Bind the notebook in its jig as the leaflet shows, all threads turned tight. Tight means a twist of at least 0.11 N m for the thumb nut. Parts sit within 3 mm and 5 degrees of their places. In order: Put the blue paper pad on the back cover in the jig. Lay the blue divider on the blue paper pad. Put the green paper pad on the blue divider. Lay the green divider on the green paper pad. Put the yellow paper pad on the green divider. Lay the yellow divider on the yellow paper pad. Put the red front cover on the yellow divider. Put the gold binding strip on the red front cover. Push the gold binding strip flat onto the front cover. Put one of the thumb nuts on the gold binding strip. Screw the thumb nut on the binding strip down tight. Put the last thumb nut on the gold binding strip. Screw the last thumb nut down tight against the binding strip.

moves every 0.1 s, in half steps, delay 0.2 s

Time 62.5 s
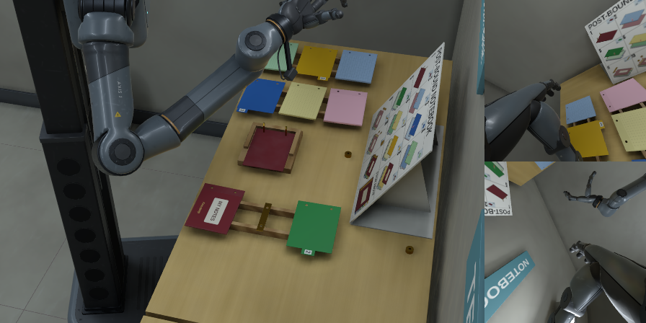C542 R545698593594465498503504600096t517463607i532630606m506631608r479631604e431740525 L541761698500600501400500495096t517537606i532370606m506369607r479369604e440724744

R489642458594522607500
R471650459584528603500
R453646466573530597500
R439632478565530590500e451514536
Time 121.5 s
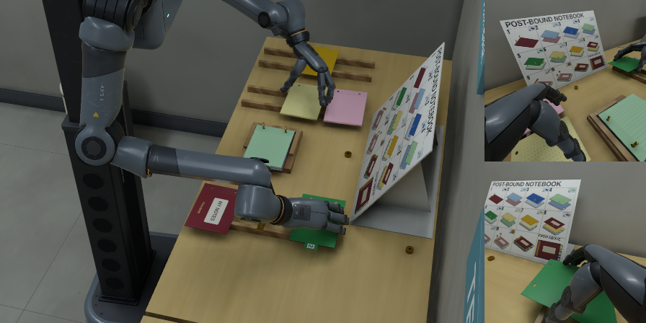C542 R534810545526582552596485475096t519487622i528596625m506605624r482603620e416753549 L534799648476588460410495543096t517512622i529396624m506393624r482393621e451740730

R500516500
R500516500
R500516500
R500514500
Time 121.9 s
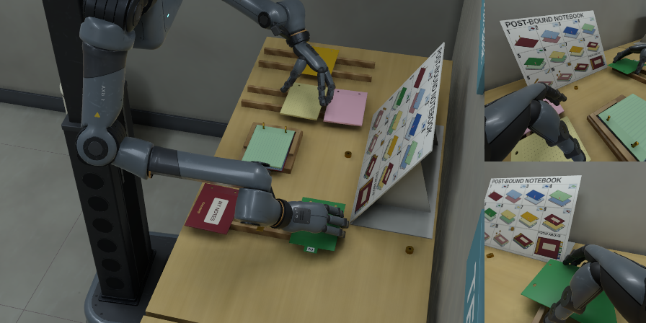C542 R534814545526582552596485475096t519487622i528596625m506605624r482603620e418753549 L534799648476588460410495543096t517512622i529396624m506393624r482393621e451740730

R500514500t499504501m500496500r499499500
Rt499502500i500500501m500499500
R498510500t499500500i500501500m500501500r500501500
Rt499499499i500502500m500501500r500502500
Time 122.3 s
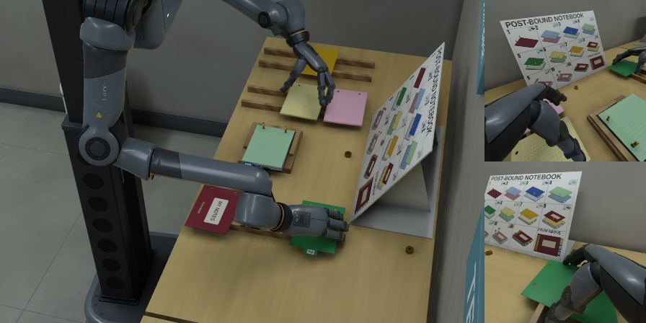C542 R534816545526582552596485475096t519487622i528596625m506605624r482603620e419753549 L533799648476588460410495543096t517512622i529396624m506393624r482393621e451740730

Rt499498498i500503499m500502500r500503500
Rt499497498i500503500m500503500
Rt498494497i501506499m500505498r499506499
Rt497494497i501510497m500503499r499507499
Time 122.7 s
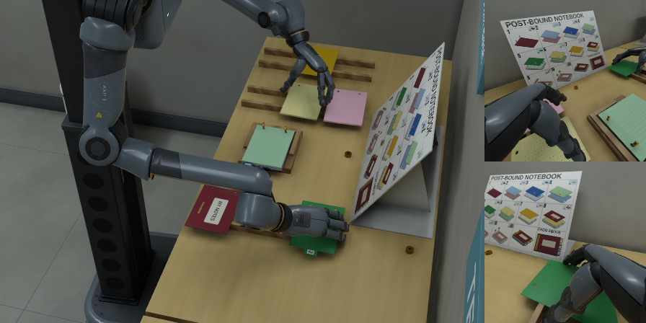C542 R534816545526582551596485476096t520486621i528598625m506606624r482605620e418753549 L534799648476588460410495543096t517512622i529396624m506393624r482393621e451740730

Rt496493497
Rt495494497r500502500
R496504500t495498499r500498500
R496496500t497500500i500499500m500499500
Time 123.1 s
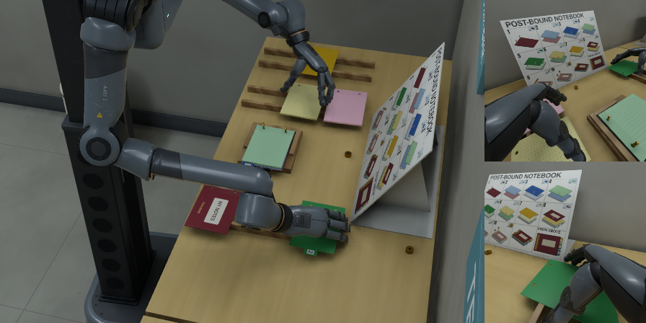C542 R534816545526582552596485475096t520482619i529607623m506611623r482612619e419753549 L534799648476588460410495543096t517512622i529396624m506393624r482393621e451740730

R498486500t497503501
R500472498t499503501
R500464498
R500468500t500501501i500501500
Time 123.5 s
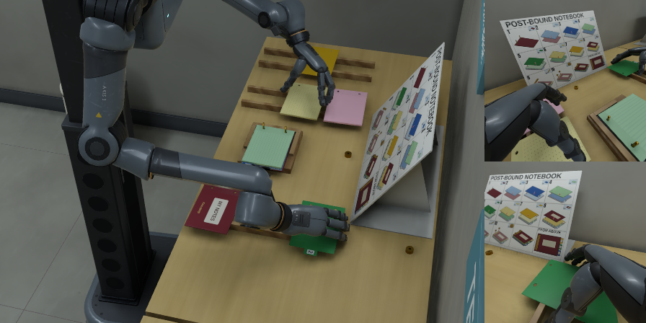C542 R534815545526582552596485475096t517481618i529608622m506610623r482610619e418753549 L534799648476588460410495543096t517512622i529396624m506393624r482393621e451740730

R500476502
R500488502t500501500
hold
Rt500501501
